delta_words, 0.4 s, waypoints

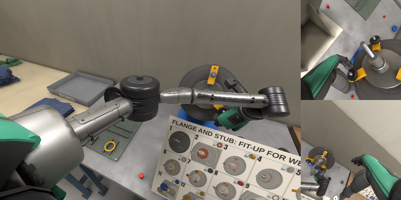R 336 -27 266, 0 100 0, 43 0 90, 96, tips 15 -12 123, 21 106 124, 4 106 125, -13 107 122, -28 104 102. L 299 389 378, 36 50 79, 58 -78 23, 45, tips 16 -17 124, 23 -77 125, 5 -77 125, -9 -40 59, -22 -40 54. Base. Head 26 39. Camera 567, -1 65 76, 100 1 0

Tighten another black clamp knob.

R left 1 tipaway 0 L left 2 down 2 tipnear 19 ccw 26 tipright 42 open 4t500503500i500498500m500499500r499500505l501501504 B500500500
